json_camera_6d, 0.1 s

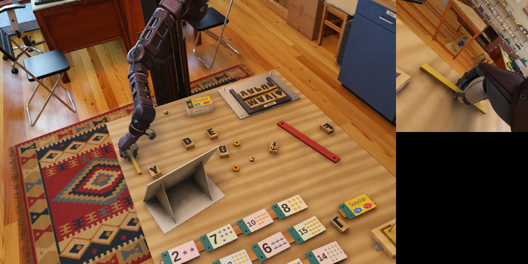R -266 100 1344, 7 72 69, -90 34 -26, 7, tips 12 27 104, 20 46 106, 5 47 105, -8 34 53, -18 33 48. Base. Camera 1005, -7 -72 -70
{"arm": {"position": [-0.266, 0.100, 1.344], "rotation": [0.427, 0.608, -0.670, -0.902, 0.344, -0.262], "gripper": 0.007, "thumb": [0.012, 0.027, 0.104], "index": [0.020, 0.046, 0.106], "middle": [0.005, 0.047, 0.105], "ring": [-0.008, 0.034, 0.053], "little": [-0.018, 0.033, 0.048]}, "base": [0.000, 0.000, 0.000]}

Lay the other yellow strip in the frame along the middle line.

{"arm": {"position": [-0.269, 0.079, 1.322], "rotation": [0.427, 0.607, -0.670, -0.901, 0.344, -0.263], "gripper": 0.000, "thumb": [0.015, 0.043, 0.099], "index": [0.018, 0.037, 0.103], "middle": [0.005, 0.040, 0.102], "ring": [-0.008, 0.034, 0.051], "little": [-0.017, 0.033, 0.047]}, "base": [0.000, 0.000, 0.000]}
